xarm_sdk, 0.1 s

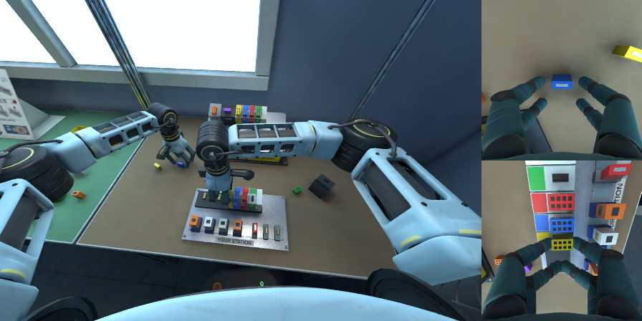R 363 34 92, -3 -1 -100, -98 19 3, 21, tips 18 -18 130, 19 19 131, -19 5 126, -19 -5 126. L 563 208 24, 0 0 -100, 39 92 0, 46, tips 19 31 131, 19 -31 131, -19 -31 131, -19 31 131. Base. Camera 127 -4 550, 62 -5 -78, -7 -100 0
right.set_servo_cartesian([363.1, 33.9, 91.8, 178.4, -0.7, -100.8])
right.set_gripper_position(158)
right.move_thumb(18.0, -17.6, 129.7)
right.move_index(18.6, 19.5, 131.0)
right.move_middle(-18.6, 5.1, 125.9)
right.move_ring(-18.6, -5.0, 125.7)
left.set_servo_cartesian([563.2, 207.7, 23.9, -179.9, -0.3, 157.4])
left.set_gripper_position(347)
left.move_thumb(18.9, 31.0, 131.1)
left.move_index(18.6, -30.9, 131.2)
left.move_middle(-18.6, -30.7, 131.2)
left.move_ring(-18.6, 30.5, 130.8)
base.move(0.0, 0.0, 0.0)

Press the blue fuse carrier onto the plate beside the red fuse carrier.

right.set_servo_cartesian([363.0, 33.8, 91.3, 178.4, -0.7, -100.8])
right.set_gripper_position(44)
right.move_thumb(18.2, 7.9, 117.9)
right.move_index(18.6, -19.5, 107.4)
right.move_middle(-18.6, -16.7, 111.7)
right.move_ring(-18.6, 16.7, 111.5)
left.set_servo_cartesian([563.9, 207.6, 23.6, -179.9, -0.3, 157.3])
left.set_gripper_position(352)
left.move_thumb(18.8, 31.2, 131.1)
left.move_index(18.6, -30.7, 131.1)
left.move_middle(-18.6, -30.6, 131.0)
left.move_ring(-18.6, 30.9, 130.9)
base.move(0.2, 0.1, 0.0)
